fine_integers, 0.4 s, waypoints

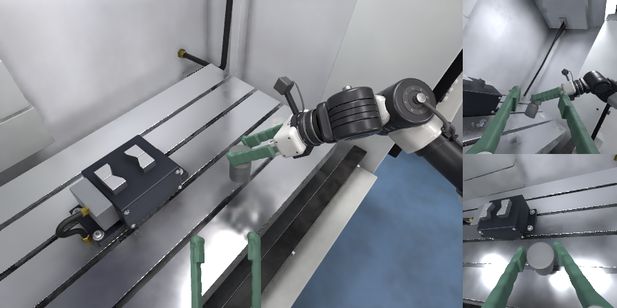R 547 -286 137, 68 24 -70, 18 -97 -15, 52. L 420 -83 184, 66 -70 26, -75 -59 31, 75. Camera 308 65 630, 39 -51 -77, -76 -65 5
54713,-28552,13739,-27080,-1636,-11056,5220,42024,-8288,18422,14705,-3686,16645,7533

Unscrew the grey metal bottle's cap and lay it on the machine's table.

52884,-24279,17253,-26221,1631,-5736,4264,42017,-8284,18439,14705,-3689,16643,7533
